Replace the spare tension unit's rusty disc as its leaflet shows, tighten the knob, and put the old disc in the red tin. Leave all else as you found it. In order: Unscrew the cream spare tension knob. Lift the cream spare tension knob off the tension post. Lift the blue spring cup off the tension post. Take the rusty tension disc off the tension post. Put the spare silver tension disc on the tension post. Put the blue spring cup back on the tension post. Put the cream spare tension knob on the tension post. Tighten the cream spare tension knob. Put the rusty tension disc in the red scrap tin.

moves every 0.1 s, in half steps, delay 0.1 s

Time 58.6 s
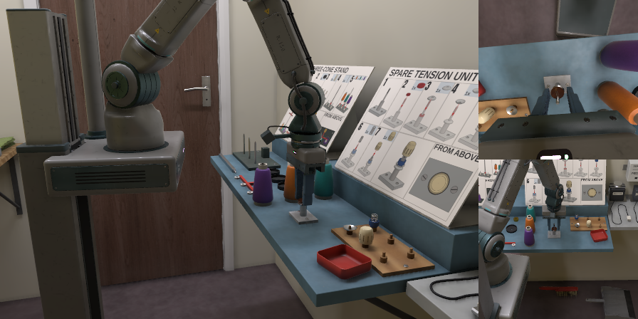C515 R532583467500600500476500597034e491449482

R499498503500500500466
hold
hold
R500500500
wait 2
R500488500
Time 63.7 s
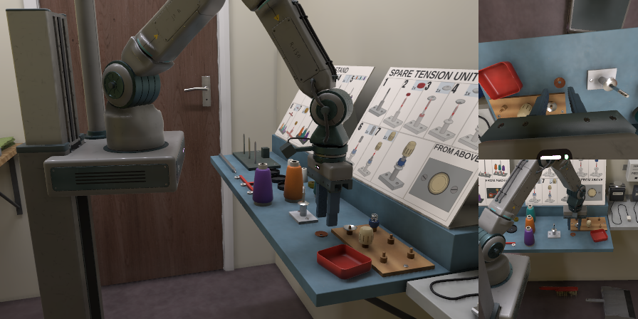C515 R541583443500600500476500597038e493457469

R554484489
R550506490
R530520494
R512524497
R500520500
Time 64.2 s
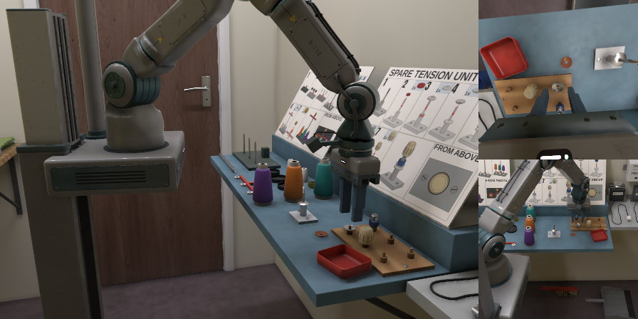C515 R552583441499600500476500597038e497461469

R500512500
hold
hold
hold
R498506501
R497512499
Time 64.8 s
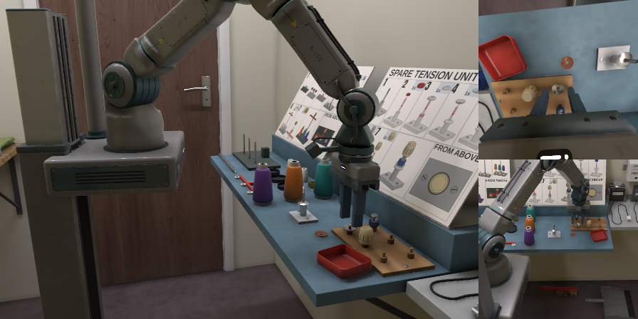C515 R552585441500600500476500597038e498463469

R497516499
R500514500
R500512500
R500508500
R500504500
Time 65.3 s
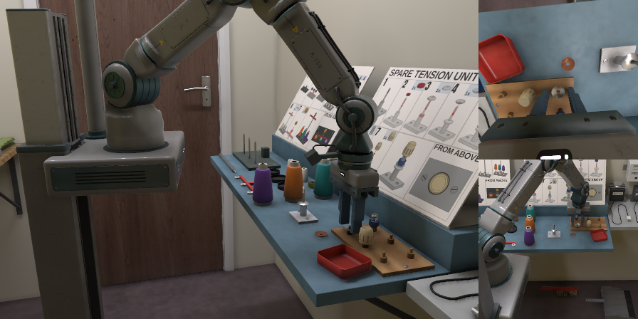C515 R552588441500600500476500597038e499465468

hold
R500500500499500498462
hold
R500500500
hold
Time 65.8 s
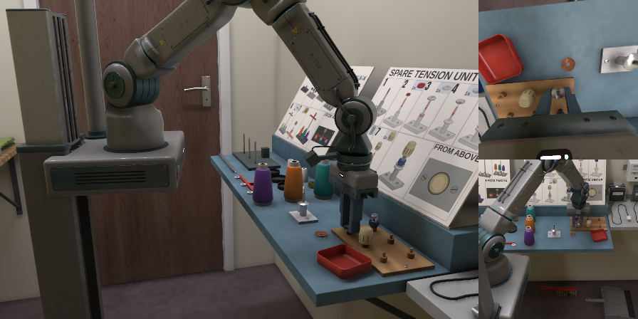C515 R552589441500600500476500597026e499465468

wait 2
R500492500
R500482500
R500476500
R499474503
R488460513
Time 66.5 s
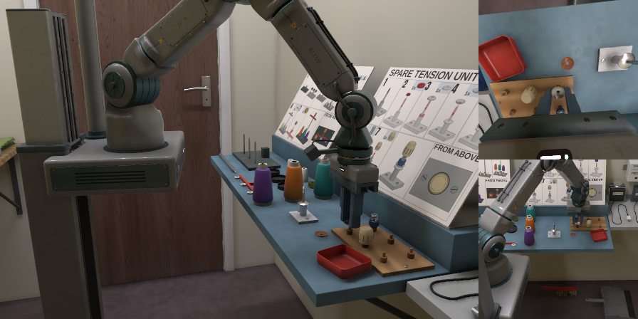C515 R552585441500600500476501597026e498463468

R476444527
R464438539
R457446548501500502500
R452456552
R450460557
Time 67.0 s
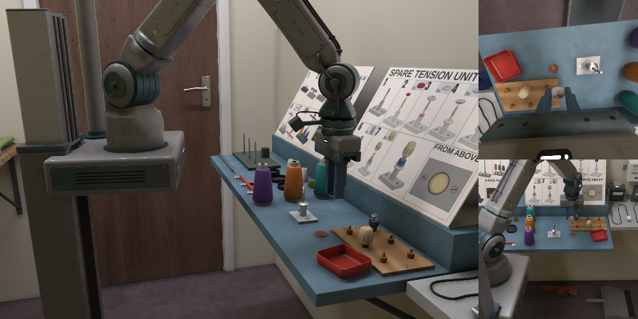C515 R544572450500600500476501597026e490451475

R449466560
R451474559
R462494555
R475510545
R490522528
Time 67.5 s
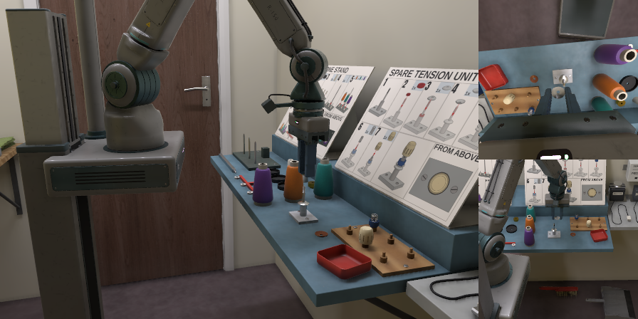C515 R532566465500600500476500597026e480440484

R502526510
R505520502
R504510500
R503504501
hold
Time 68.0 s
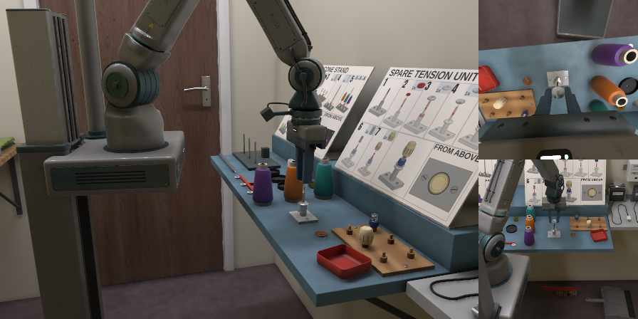C515 R532571467500600500476500597026e483441485

hold
hold
R497504499
R497510499
R498512501
R500512500
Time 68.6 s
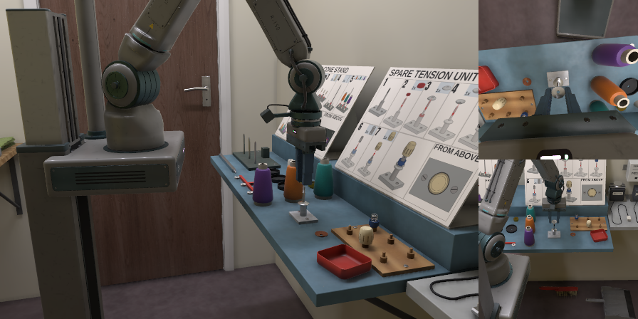C515 R532572467500600500476500597026e484442484

R500510500
R502508499
R500504500
hold
hold
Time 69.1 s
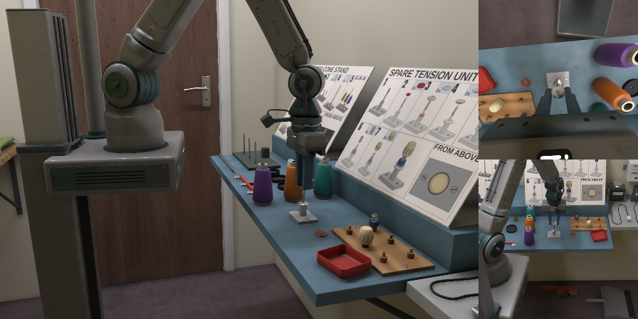C515 R532574467500600500476500597026e485443484

R500510500
R500520500
R500526500
R500524500
R500524500
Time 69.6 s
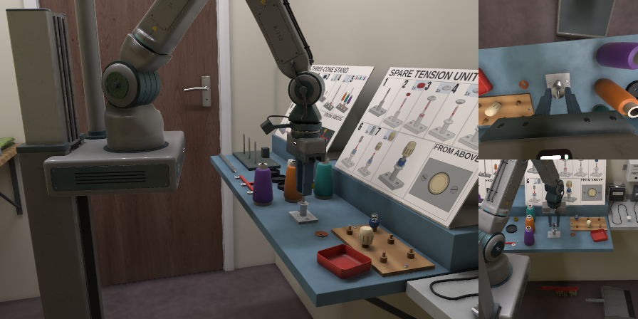C515 R532578467500600500476500597026e487445483

R500524500
R500518500
R500510500500502500512
hold
hold
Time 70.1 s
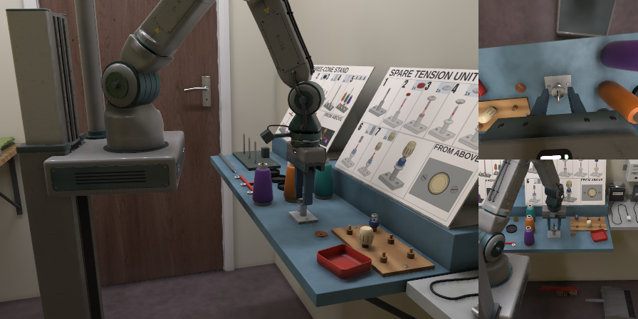C515 R532583467500600500477500597038e490448482

R500500500
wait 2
R500488500
R500476500
R498466501
R498462501
R500460500
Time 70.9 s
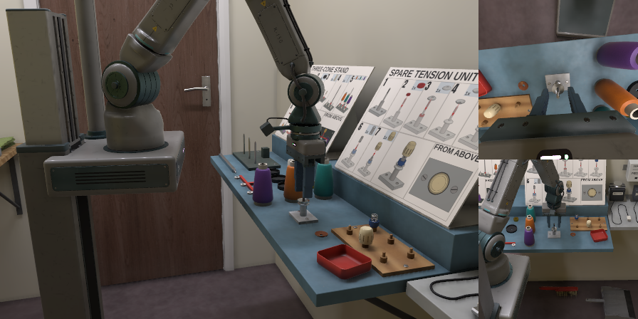C515 R532578467500600500477500597038e488446483

R505460496500500500496
R525462483
R547466468
R565476454500498500500
R574488448
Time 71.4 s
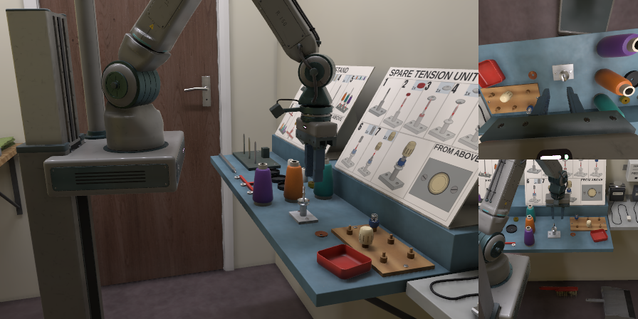C515 R539568463500600500476500597034e484442483

R578500447
R578510447
R576520447
R570528450
R556540462
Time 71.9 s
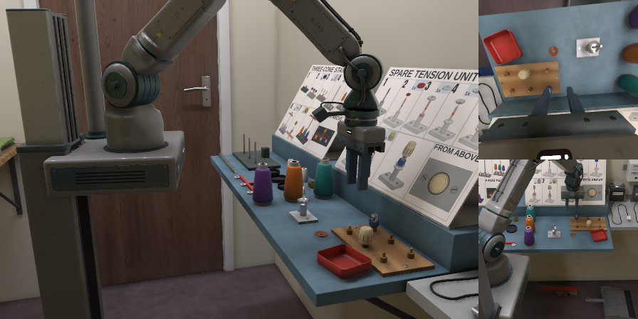C515 R559570449500600500476500597034e494454476

R536546477
R517542489
R505532496
R500520500
R500510500
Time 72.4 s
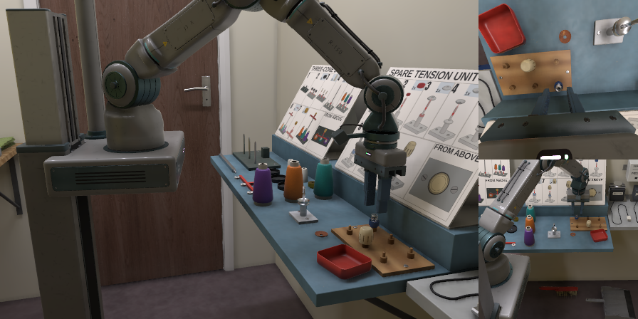C515 R566580444500600500476500597034e502466472

R500504500
hold
hold
hold
R501508502
R502516499502500499500
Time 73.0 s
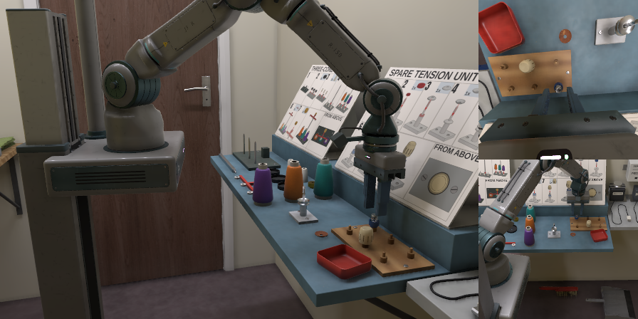C515 R566580444500600500476500597034e503467472

R502520499
R500520500
R499518503
R500518500
R500514500
